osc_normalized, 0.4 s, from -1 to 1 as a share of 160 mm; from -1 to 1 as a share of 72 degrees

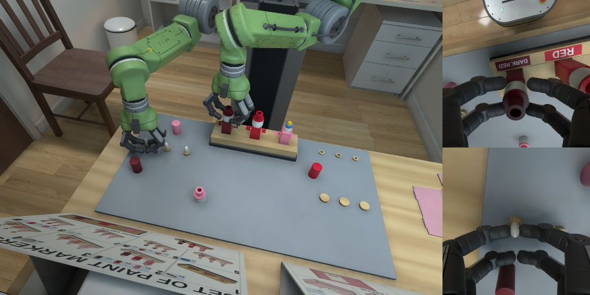R 487 -299 759, 8 2 -100, -27 96 -1, 7, tips 18 -12 130, 18 10 131, -18 8 129, -18 -9 129. L 382 -84 838, 0 0 -100, 23 97 0, 23, tips 18 19 130, 18 -19 131, -18 -19 130, -18 19 131. Base. Camera 913 -11 1326, -65 -11 -76, -21 98 4

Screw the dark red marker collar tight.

[0.000, 0.000, 0.000, 0.000, 0.000, 0.000, 0.95, 0.000, 0.000, 0.000, 0.000, 0.000, 0.000, 0.000, 0.000, 0.000, 0.000, 0.000, 0.000, 0.001, 0.004, -0.003, 0.001, 0.006, 0.712, 0.64, 0.000, 0.000, 0.000, 0.000, 0.000, 0.000, 0.000, 0.000, 0.000, 0.000, 0.000, 0.000, 0.000, 0.000, 0.000]
